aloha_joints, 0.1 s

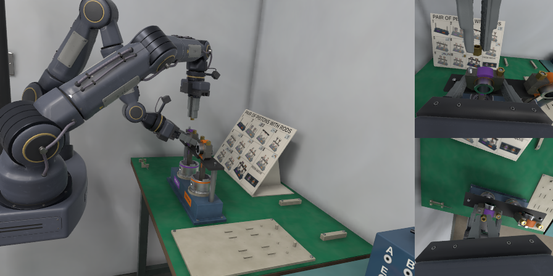R joints -26 62 30 45 -41 93 -150, 536 99 282, 0 -1 -100, 32 -95 0, 12. L joints -49 45 -32 128 27 -45 -7, 528 83 195, 91 -2 -42, -2 -100 0, 74. Torso joints 551. Base. Camera 153 -910 484, 39 88 -25, 92 -38 10
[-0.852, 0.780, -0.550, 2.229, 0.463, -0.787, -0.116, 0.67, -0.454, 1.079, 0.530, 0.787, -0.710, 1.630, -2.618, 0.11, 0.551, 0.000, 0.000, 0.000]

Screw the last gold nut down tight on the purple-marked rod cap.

[-0.850, 0.780, -0.550, 2.229, 0.459, -0.784, -0.116, 0.58, -0.472, 1.107, 0.536, 0.767, -0.719, 1.625, -2.664, 0.00, 0.551, 0.000, 0.000, 0.000]
